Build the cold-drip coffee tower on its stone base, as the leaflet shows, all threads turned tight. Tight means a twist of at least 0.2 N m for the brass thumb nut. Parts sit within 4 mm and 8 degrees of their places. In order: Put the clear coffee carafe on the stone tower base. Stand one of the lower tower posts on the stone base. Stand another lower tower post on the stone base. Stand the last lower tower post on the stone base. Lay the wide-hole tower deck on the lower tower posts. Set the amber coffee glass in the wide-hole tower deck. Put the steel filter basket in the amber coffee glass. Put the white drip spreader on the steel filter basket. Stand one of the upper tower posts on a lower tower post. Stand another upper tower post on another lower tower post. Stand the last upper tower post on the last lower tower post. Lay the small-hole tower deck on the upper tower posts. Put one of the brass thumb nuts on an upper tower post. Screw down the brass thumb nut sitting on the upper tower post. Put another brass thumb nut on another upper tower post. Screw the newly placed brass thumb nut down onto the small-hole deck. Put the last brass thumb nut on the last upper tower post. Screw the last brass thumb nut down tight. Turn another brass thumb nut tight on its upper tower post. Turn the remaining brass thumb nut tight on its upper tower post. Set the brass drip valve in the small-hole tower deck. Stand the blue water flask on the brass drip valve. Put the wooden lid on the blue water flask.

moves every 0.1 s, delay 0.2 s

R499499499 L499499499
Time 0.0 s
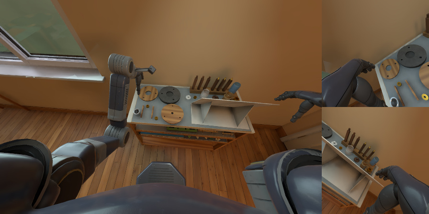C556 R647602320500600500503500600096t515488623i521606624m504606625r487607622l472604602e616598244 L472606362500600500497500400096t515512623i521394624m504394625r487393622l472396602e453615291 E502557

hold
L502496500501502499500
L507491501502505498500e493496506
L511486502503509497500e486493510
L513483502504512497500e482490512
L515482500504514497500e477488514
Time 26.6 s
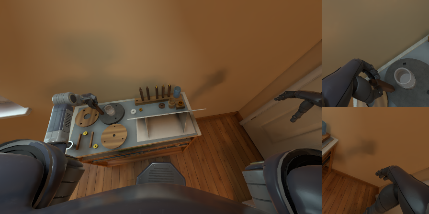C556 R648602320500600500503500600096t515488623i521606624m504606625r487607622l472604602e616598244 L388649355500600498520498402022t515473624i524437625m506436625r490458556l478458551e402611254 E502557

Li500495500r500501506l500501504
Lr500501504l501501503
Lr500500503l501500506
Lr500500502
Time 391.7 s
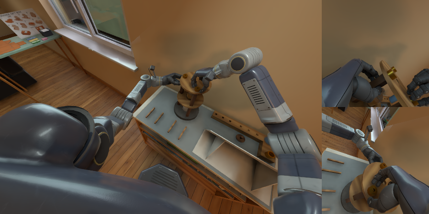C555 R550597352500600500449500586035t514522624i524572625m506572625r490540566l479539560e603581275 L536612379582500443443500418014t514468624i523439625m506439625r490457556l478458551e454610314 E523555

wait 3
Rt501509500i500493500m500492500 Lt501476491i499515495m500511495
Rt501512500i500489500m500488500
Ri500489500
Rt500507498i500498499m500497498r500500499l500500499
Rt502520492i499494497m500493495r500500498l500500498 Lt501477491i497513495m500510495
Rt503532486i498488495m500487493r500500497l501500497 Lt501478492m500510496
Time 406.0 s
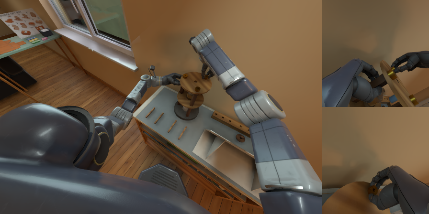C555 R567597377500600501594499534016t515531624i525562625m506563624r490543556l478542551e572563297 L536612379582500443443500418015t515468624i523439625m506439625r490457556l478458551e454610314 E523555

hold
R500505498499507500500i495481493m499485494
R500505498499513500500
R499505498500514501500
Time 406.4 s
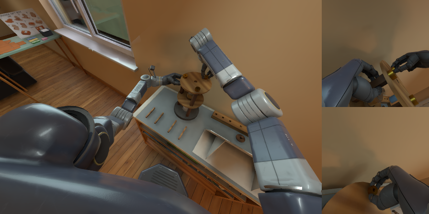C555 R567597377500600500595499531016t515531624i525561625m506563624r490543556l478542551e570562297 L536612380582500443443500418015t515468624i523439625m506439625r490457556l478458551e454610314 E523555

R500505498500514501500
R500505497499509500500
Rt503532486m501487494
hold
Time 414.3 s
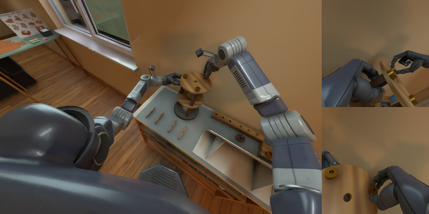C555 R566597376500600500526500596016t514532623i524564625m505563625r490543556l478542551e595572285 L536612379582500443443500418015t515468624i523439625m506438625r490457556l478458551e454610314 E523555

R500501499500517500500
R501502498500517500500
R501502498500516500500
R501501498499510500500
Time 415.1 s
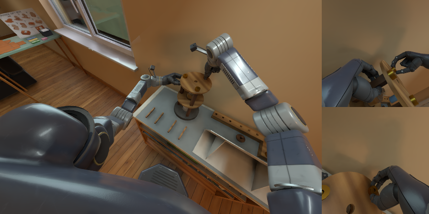C555 R566596376500600500556500583016t512532623i524563625m505563625r490543556l478542551e590569289 L536612379582500443443500418015t515468624i523439625m506438625r490457556l478458551e454610313 E523555

R500502498500513500500
R500502499500515499500
R500501499500515500500
R501501498500516500500
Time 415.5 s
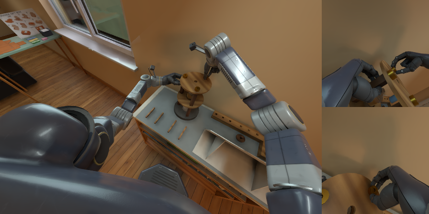C555 R566596376500600500568500574016t511532623i524563625m505563625r490543556l478542551e587568291 L536612379582500443443500418015t515468624i523439625m506438625r490457556l478458551e454610313 E523555

R501502498500515500500t511531486
R500502498500509500500
hold
R501501498t513531486
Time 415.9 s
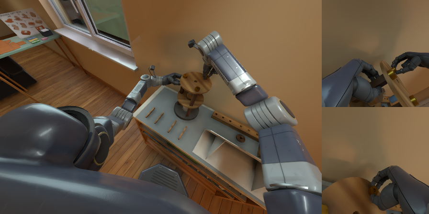C555 R566596376500600501580500560016t510532623i524563625m505563625r490543556l478542551e582566293 L536612379582500443443500418015t515468624i524439625m506438625r490457556l478458551e454610313 E523555

hold
R501502498500502500500
R501502498500508500500t514532486i497483494
R500501498499512500500
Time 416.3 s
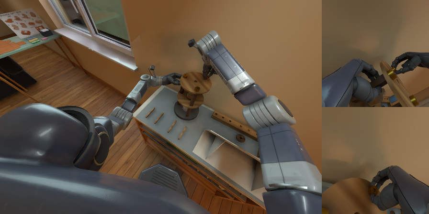C555 R566596376500600501580500559016t510532623i524563625m505563625r490543556l478542551e582566293 L536612379582500443443500418015t515468624i524439625m506438625r490457556l478458551e454610313 E523555

R500501498499509500500
hold
Rt515532485i497483493
hold
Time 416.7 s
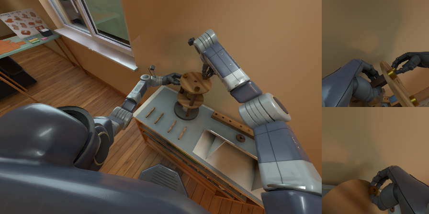C555 R566596376500600500586500550016t510532623i524562625m505563625r490543556l478542551e578565294 L536612379582500443443500418015t515468624i524439625m506438625r490457556l478458551e454610313 E523555

R501502499500502500500
R500502499500507500500t516532485i496482493
R500501498500512500500
R500501498500510500500
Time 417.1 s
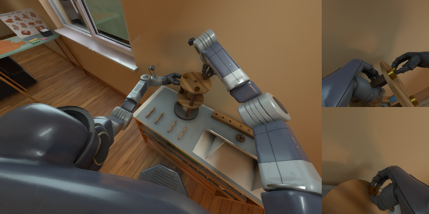C555 R566596376500600500588500547016t510532623i524562625m505563625r490543556l478542551e577565295 L536612379582500443443500418015t515468624i524439625m506438625r490457556l478458551e454610314 E523555

hold
Rt518533484i497483493
hold
R501502499500502500500
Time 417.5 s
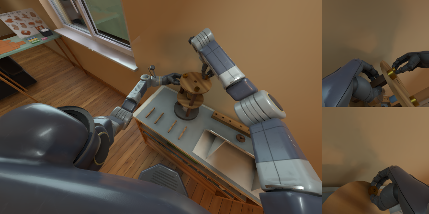C555 R566596376500600500592500540016t510532623i523562625m505563625r490543556l478542551e575564296 L536612379582500443443500418015t515468624i524439625m506438625r490457556l478458551e454610314 E523555

R501502499500506500500
R500501499500509500500
R500501498500507500500
hold
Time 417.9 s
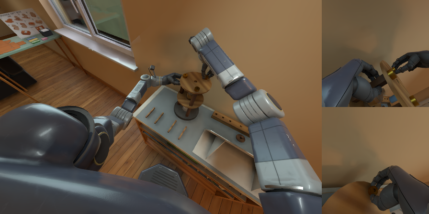C555 R566596376500600500594500534016t511531623i523563625m505563625r490543556l478542551e572563297 L536612380582500443443500418015t515468624i524439625m506438625r490457556l478458551e454610314 E523555

hold
R501502499500506500500t519533484
R501502499500510500500
R500501498500508500500
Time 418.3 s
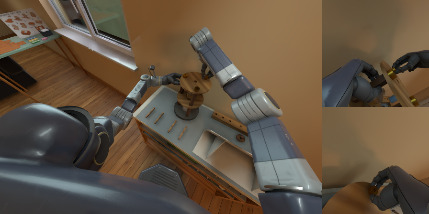C555 R566596376500600500595500530016t511531623i523562625m505563625r490543556l478542551e570562297 L536612380582500443443500418015t515468624i524439626m506438625r490457556l478458551e453610314 E523555

hold
hold
R501499498500500500500
hold
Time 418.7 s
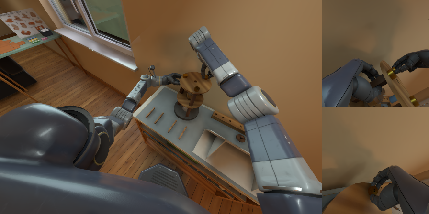C555 R566596376500600500597500525016t511531623i523562625m505563625r490543556l478542551e569561297 L536612380582500443443500418015t515468624i524438626m506438625r490457556l478458551e454610314 E523555

hold
hold
R500499498500500500500
hold
hold
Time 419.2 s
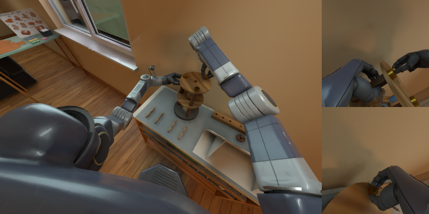C555 R566596376500600499596500527016t511531623i523563625m505563625r490543556l478542551e569561297 L536612379582500443443500418015t515468624i524438626m506438625r490457556l478458551e454610313 E523555

hold
Rt516532485m500485494
R501501499501501500500t510516495i499492497m500493497
R501502499t500499500i500501500m500499500
R501501498500499500500t500498500i500502500m500501500
R500499498500497500500t501497500i500503500m500503500
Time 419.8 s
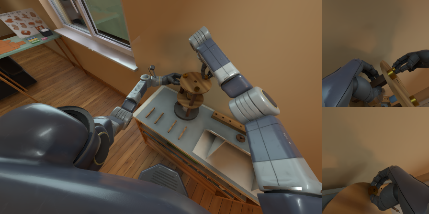C555 R566596376500600500596500528018t510531623i523563625m505564625r490543556l478542551e570562297 L536612379582500443443500418015t515468624i524439626m506438625r490457556l478458551e454610313 E523555

Rt501497500i500503500m500504500
Rt502492500i500507500m500508500r500499502l500499502
Rt503493501m501505500r500497503l500499503
R501498498t503495501i500504501r500498506l501497504
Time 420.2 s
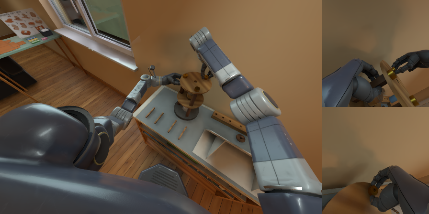C555 R566596376500600500595500530027t511526623i523568625m505569625r490542557l478542551e571562297 L536612379582500443443500418015t515468624i524439625m506438625r490457556l478458551e454610313 E523555

Rt503499501r500499504l501498505
Rr500500503l500500503
R501500498r500500502l500500503
R501500499r500500502
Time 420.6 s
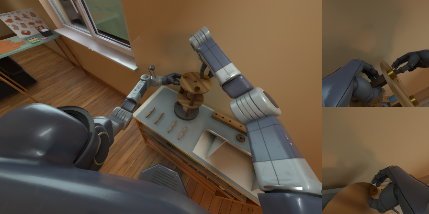C555 R566596376500600500595500530035t514521624i523572626m506572625r490540562l479539556e571562297 L536612379582500443443500418015t515468624i524439625m506438625r490457556l478458551e454610313 E523555

R501500499r500500502l501499503
Rr500500502 Lt502478491i498514495m500510496
Rr500500502
hold
Rt500499500i501501500m500501500
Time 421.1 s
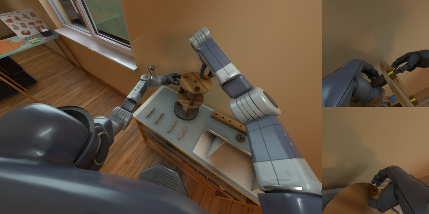C555 R566596376500600500595500530035t515522625i523572626m506572625r490540566l479539560e571562297 L536612379582500443443500418015t515468624i524439625m506438625r490457556l478458551e454610313 E523555

Lt503476491i498515495
R501499498 Lt503476490
hold
R500491498500499500500
R499478498500498500500
R497476498500494500500 Lt502477492i497514495
R495486498500488500500
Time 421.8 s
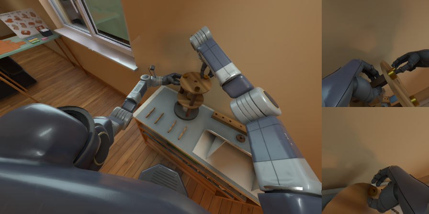C555 R566594376500600500595500531036t515521624i524573626m506573625r490540566l479539560e570560297 L536612379582500443443500418014t515468623i525439626m506438625r490457556l478458551e453610313 E523555

R493495498500483500500
R493499499500482501500
R492499499500482501500 Lt502478492i497513495m499509496
R492499499500482500500 Lt502479492m500508496
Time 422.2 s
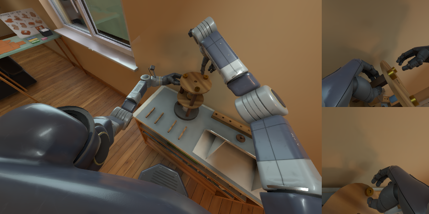C555 R564588376500600500587500549036t515521624i524573626m506573625r490540566l479539560e575561296 L536612379582500443443500418015t515468624i524439626m506439625r490457556l478458551e454610313 E523555

R492499499500482500500e511504496
R492499499501482500500e512503496
R493499499501482500500 Lt503476491i498514495m499509496
R492499499500482501500 Lt503475490i498515494m499510496
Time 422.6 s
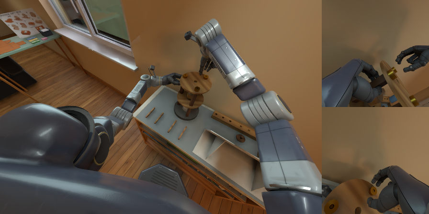C555 R560588377500600500570500571036t515521624i524573626m506573625r490540566l479539560e581563294 L536612379582500443443500418015t515468624i523439625m507439625r490457556l478458551e454610313 E523555

R492499499500483501500
R492499499500483500500
R492499499500482500500
R492499499500482500500
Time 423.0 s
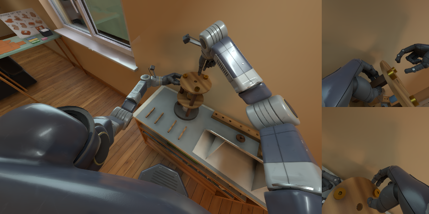C555 R556588377500600500548500588036t515521624i524573626m506573625r490540566l479539560e584566292 L536612379582500443443500418014t515468624i523439625m506439625r490457556l478458551e454610313 E523555

R493499500500482500500
R492499500500482501500
R492500499500482501500e505502497
R492499499501482500500e504501498
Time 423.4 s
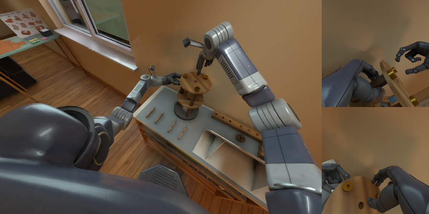C555 R552588378500600500522500598036t515521624i524573626m506573625r490540566l479539560e586568291 L536612379582500443443500418014t515468624i523439625m506439625r490457556l478458551e454610313 E523555

R492498499501483500500e502501499
R492499499500483500500e500500500
R492499499500482500500
R492499499500482501500
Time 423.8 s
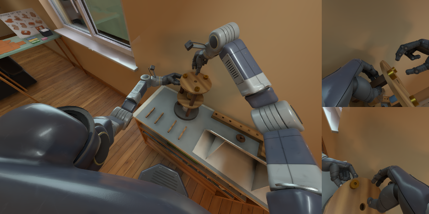C555 R549588378500600500494500600036t515521624i524573626m506573625r490540566l479539560e588568290 L536611379582500443443500418014t515468624i523439625m506439625r490457556l478458551e453610313 E523555

R492500499500482501500
R492499499500482500500
R492499499500482500500
R492499499501482500500
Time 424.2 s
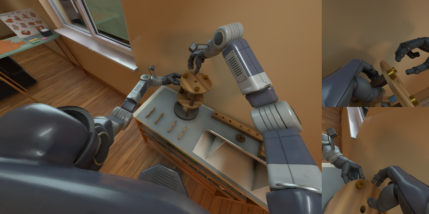C555 R545588378500600500467500594036t515521624i524573626m506573625r490540566l479539560e586568291 L536612379582500443443500418014t515468624i523439625m506439625r490457556l478458551e453610313 E523555

R492499499501482500500
R492499499500482500500
R492499499500483500500
R492499499500484500500
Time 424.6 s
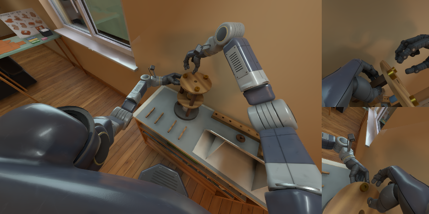C555 R541588379500600500442500582036t515521624i524573626m506573625r490540566l479539560e583567292 L536612379582500443443500418014t515468624i523439625m506439625r490457556l478458551e454610313 E523555

R495502499500488500500
R497508499500492500500
R499509498
R500504498500499500500
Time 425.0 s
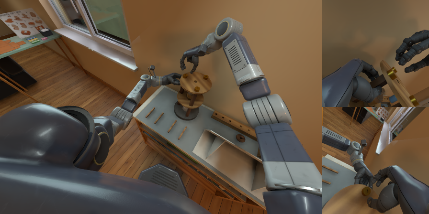C555 R538589379500600500425500566036t515521624i524573626m506573625r490540566l479539560e579565294 L536612379582500443443500418014t515468624i523439625m506439625r490457556l478458551e454610313 E523555

hold
R500499498
hold
hold
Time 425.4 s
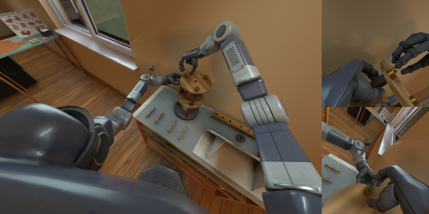C555 R538590379500600500425500566036t515521624i524573626m506573625r490540566l479539560e579566294 L536612379582500443443500418014t515468624i523439625m506439625r490457556l478458551e454610313 E523555

R500506497500499500500t500501500i500499500m500499500
R499511497500497500500
R499513497
R499511498
R500506498
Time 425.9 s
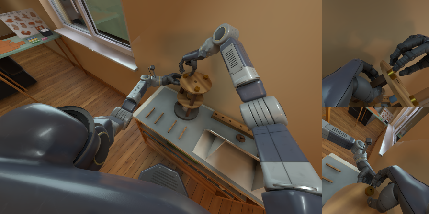C555 R538594379500600500423500564035t515522624i524572626m506572625r490540566l479539560e579568294 L536612379582500443443500418014t515468624i523439625m506439625r490457556l478458551e454610313 E523555

hold
hold
hold
Rt500509500i500490500m500492500 Lt501487496i499508498m500505498
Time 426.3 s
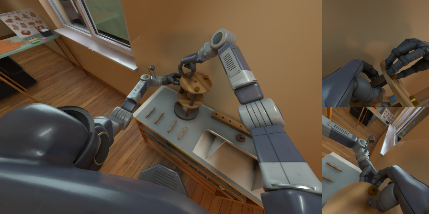C555 R537596378500600500423500564035t515522624i524572626m506572625r490540566l479539560e579569294 L536612379582500443443500418014t515468624i523439625m506439625r490457556l478458551e454610313 E523555

Rt500512500i500488500m500488500 Lt500501500i500501500m500501500
Rt500506500i499496499m500494500 Lt500501500i500498500m500499500
Rt501509497i499495498m500497498r500500499l500501499 Lt500502500i500497500m500497500
Rt502521492i498490496m500492496r500500497l500500498 Lt500503500i500496500m500496500
Rt504532486i498483494m499486493l501500497 Lt500508500i500492500m500492500r500501502l500501501
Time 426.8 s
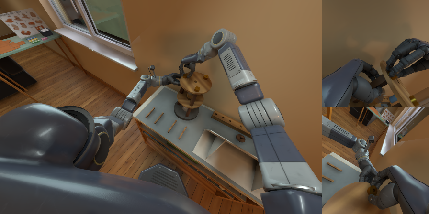C555 R537596378500600500423500564021t515528625i524565626m506565626r490540566l479539560e579569294 L536612379582500443443500418018t515471624i524437626m506437625r490457556l478458551e454610313 E523555

Rt504532486i497483494m499485493r500500497l501500497 Li500492500m500493500r500503503l501503503
Ri497482494m499484493r500500497 Lr500502506l501502505
Rr500500497l501500497 Lm500498500r500501504
Rr500500497 Lr500500503l500500502
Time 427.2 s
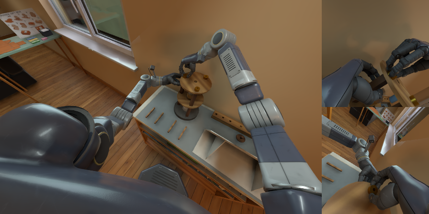C555 R537597378500600500423500564016t515532623i524564625m505564624r490540562l479539557e579569293 L536612379582500443443500418033t515477624i524429626m506430625r490459558l478460553e453610313 E523555

R501499498501499500500r500501497l500500498 Lr500500502l500500503
R501498498500498500500t503531486r500501497l500500498 Lr500500502
R501498498500497500500 Lr500500502l500500503
R500498498500494500500 Lr500500502
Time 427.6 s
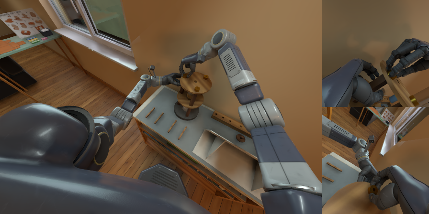C555 R538596378500600500422500563016t515532624i525563625m505563624r490540559l479539554e579569294 L536612379582500443443500418036t515479624i524428626m506428625r490460562l478461557e454610313 E523555

R500498498500492500500r499501499l500501499 Lr500500502
R500498498500491500500 Lr500500502l501500501
R500498498501493500500
Rr500501499l500501499
